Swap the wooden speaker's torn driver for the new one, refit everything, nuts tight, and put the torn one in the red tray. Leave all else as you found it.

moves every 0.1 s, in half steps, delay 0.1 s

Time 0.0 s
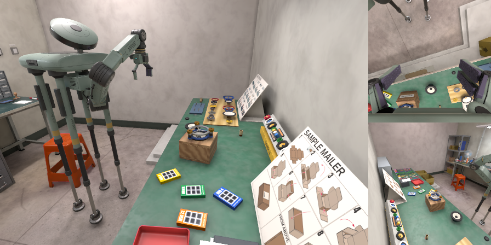C524 R431556557500600500549500587120e398538485

hold
B502499500
B508495500
B517490500
B526485500
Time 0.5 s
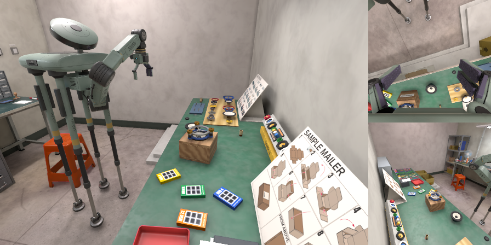C524 R432555555500600500549500587120e398538484

B534481500
B540477499
B546474499
B552471499
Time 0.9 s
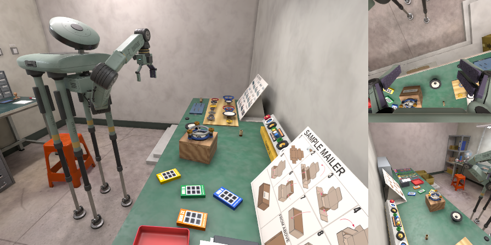C524 R441555540500600500550500587120e406538471

B555469500
B559466500
B559466500
B560465499
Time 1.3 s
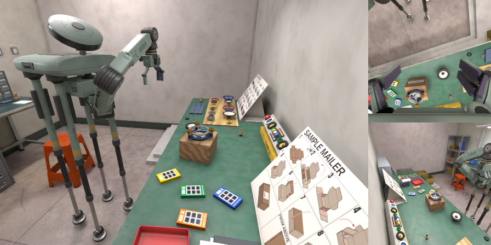C524 R456556515500600500550500587120e420538447

B558467499
B558467499
B554470500
B551471500
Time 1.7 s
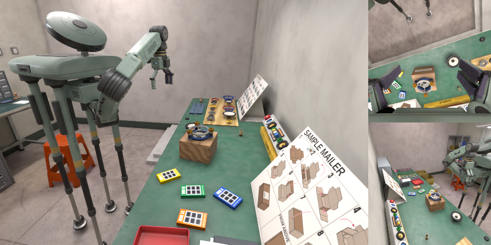C524 R470556490500600500550500587120e434538422

B543475499
B537478499
B531482500
B523487500
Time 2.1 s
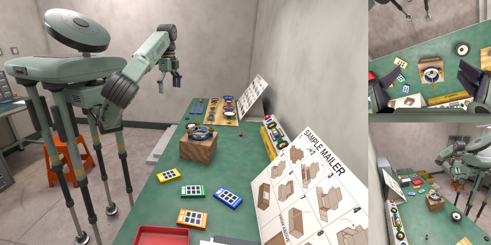C524 R481556471500600500550500587120e446538402

B515492500
hold
hold
hold
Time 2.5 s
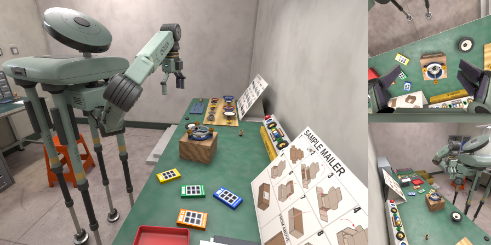C524 R484556466500600500550500587120e450538395

hold
hold
hold
hold
R500496500
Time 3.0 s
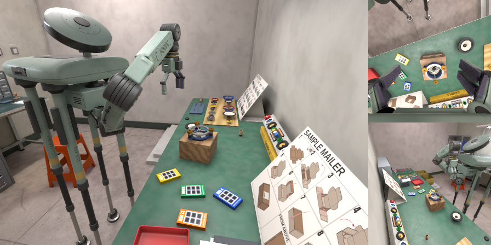C524 R484556466500600500550500587120e450538395

R500484500e500484500
R500466500e500466500
R500456500e500456500
R500452500e501454502
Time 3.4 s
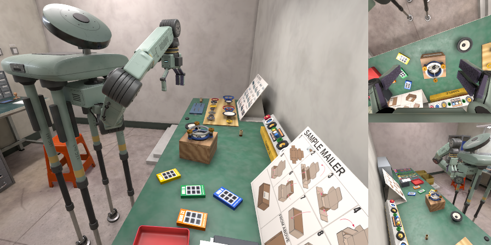C524 R484550466500600500550500587120e450535395

R500456500e500456500
R500468500e499464498
R500486500e499480498
hold
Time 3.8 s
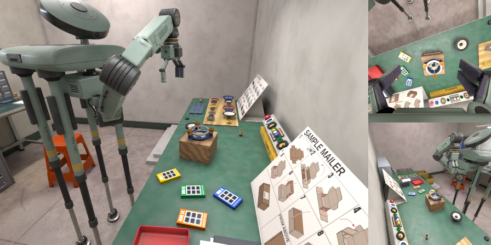C524 R484542466500600500550500587120e450526395

hold
R500498500
hold
R500500500500502500460
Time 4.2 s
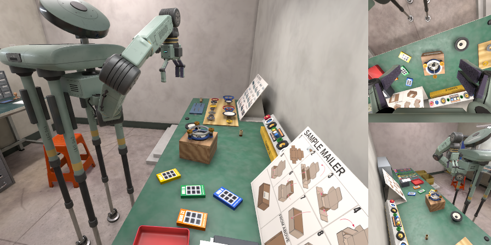C524 R484542466500600500550500587120e450525395

R503506497500520500460
R507514494500544500460
R510522491500570500460e474490491
R513528488500590500460e480498489
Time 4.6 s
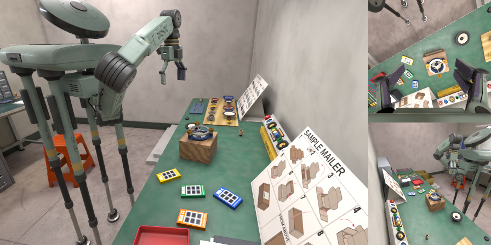C524 R485544466500600500568500573103e447524395

R515532487500598500460e484502488
R515532487500600500460e485502490
R515532487500602500460e485502490
R515532487500600500464e485504492
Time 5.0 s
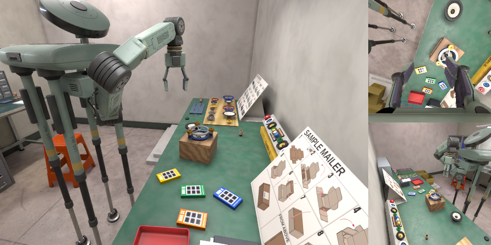C524 R488551463500600500600500510067e443523393

R515532487499600498500e487504491
R515532487499600498500e497510488
R515532487500600500500e518532482
R515532487500598500500e526540482
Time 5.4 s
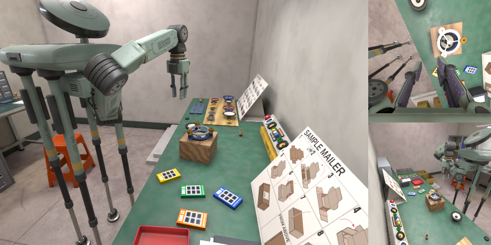C524 R491558460500600500580500440036e441524391

R515532487500602500500e516534485
R513530488500602500500e505520488
R513532488500602500500e497512490
R515532487499600498500e497512490
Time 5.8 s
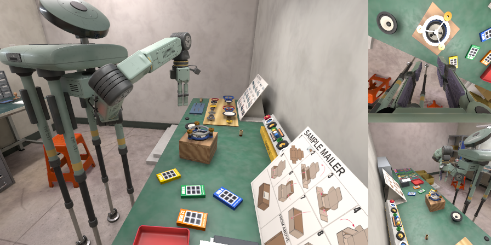C524 R494565457499600500517500401036e445531388

R515532487499600498500e503518489
R515532487500600500500e498510492
R515532487500600500500e496508493
R513532488500598500500e504518491
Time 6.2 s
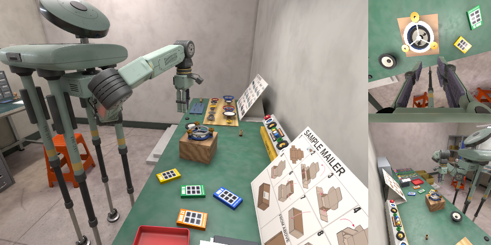C524 R498572455500600500445500416036e444534386

R515532487500598500500e500512492
R515530487500598500500e500512494
R515530487500602500500e493502496
R513530488500598500500e498508494
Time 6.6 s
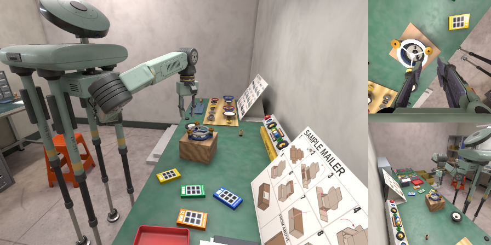C524 R501579452500600500403500475036e444536384

R511526488498580501500e497504497
R509518493499556498500e492494500
R505508496499532498500
hold
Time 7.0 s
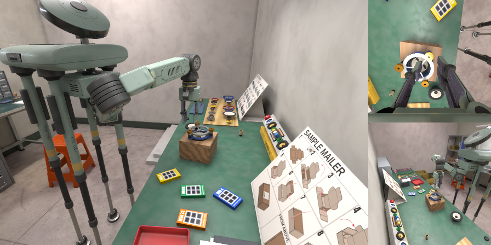C524 R503584450500600500404500528036e443537384

R500500500
hold
R499502498500500500500
R499514496500508500500
R498530492500516500500
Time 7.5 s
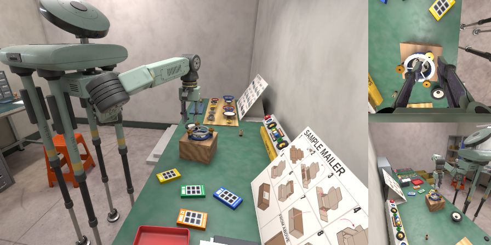C524 R503584450500600500404500529036e443536384

R498542492500520500500
R498544492500520500500
R498536494500512500500
R499524498
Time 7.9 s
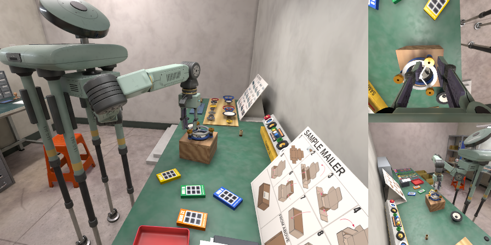C524 R503592448500600500409500542036e441537382

R500512500
R500504500
hold
R500500500500500500464
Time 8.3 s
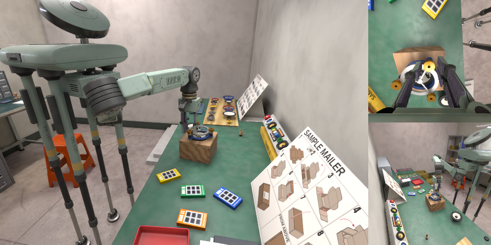C524 R503596448500600500410500543036e441538382

hold
hold
hold
hold
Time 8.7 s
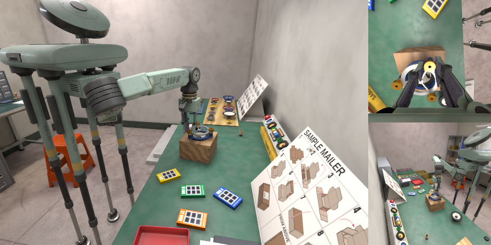C524 R503596448500600500410500543024e441538382

hold
hold
hold
hold
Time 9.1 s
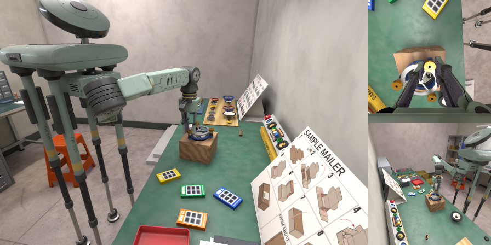C524 R503596448500600500410501543024e441538382

hold
R498500501501486502500
R498500501501468502500
R499500502500434500500e518536489
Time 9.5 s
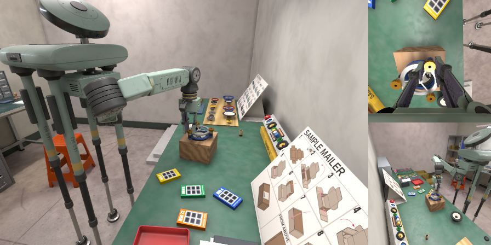C524 R503596448500600500407500537024e441538382

R499500502500404500500
R499500502500390500500
R498500501501390502500e524554491
R498500501501386502500
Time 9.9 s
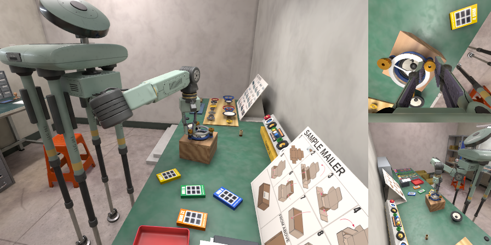C524 R503596448500600500404500472024e445546379

R498500501500388500500e510520499
R498500501500388500500e502504499
R500500500500390500500e498496501
R500500500500388500500e505504503
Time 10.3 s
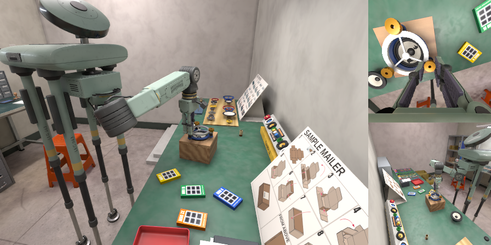C524 R503596448500600500456500410024e448552378

R500500500500392500500e502502501
R500500500500390500500e498496501
R500500500500392500500e501498502
R500500500500388500500e501498502
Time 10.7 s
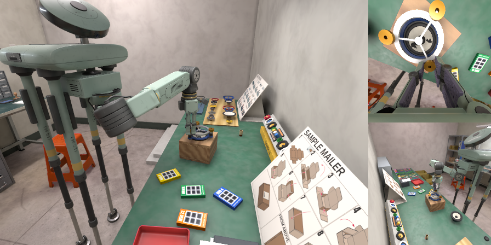C524 R503596448500600500535500406024e448552378

R501500502500390500500e502500501
R501500502500388500500e499492502
R501500502500388500500e504504501
R501500502500390500500e500498500
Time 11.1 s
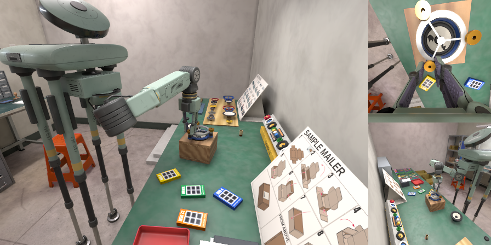C524 R503596448500600500592500461024e447552379

R501500502500388500500e504506499
R501500502500390500500e500500500
R501500502500390500500e500500500
R499500502500392500500e498496501
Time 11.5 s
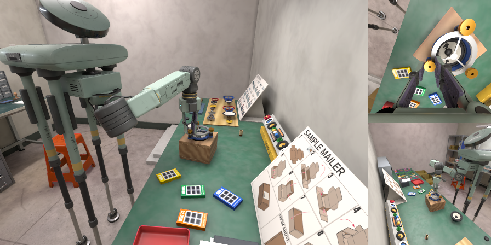C524 R503596448500600500591500541024e448553379

R499500502500390500500e502504499
R499500502500390500500e500500500
R499500502500390500500e502504499
R499500502500390500500e500500500
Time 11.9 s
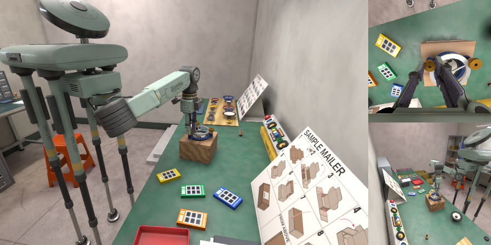C524 R503595448500600500533500594024e448553378

R499500502501390502500
R499500502501388502500e504504501
R499500502500396500500e502504499
R499500502500436500500
